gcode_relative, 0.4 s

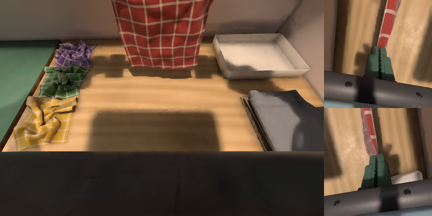R 560 -120 1116, 22 36 -91, 97 1 24, 2. L 568 115 1107, 22 -35 -91, -97 2 -24, 2. Base. Head 0 62. Camera 201 0 1219, 47 0 -88, 0 -100 0

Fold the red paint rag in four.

T1 G91 G1 X39.9 Y0.0 Z-27.9 A0.4 B-4.2 C0.0 S1.3
T2 G91 G1 X36.6 Y-0.3 Z-30.5 A0.0 B-3.4 C0.3 S0.9
